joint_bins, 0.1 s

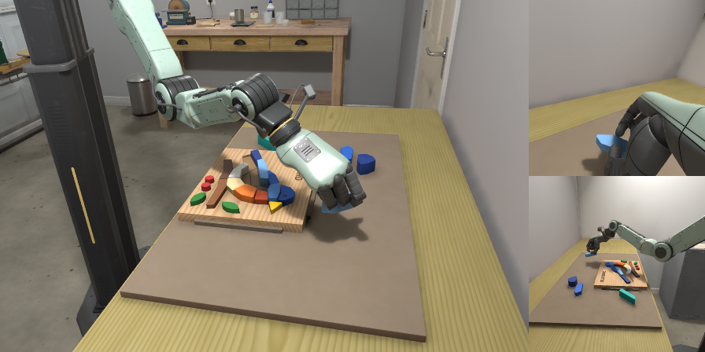R joints 57 40 69 16 -66 18, 581 -600 90, 43 15 -89, 39 -92 4, 7, tips 22 36 129, 24 72 131, 8 53 76, -13 51 68. Torso joints 632. Base. Camera 390 -1269 509, 5 88 -47, 100 -7 -4

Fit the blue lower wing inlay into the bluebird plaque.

126 123 138 118 124 140 0 128 128 128 128 128 128 128 128 128 128 128 128 128 128 128 128
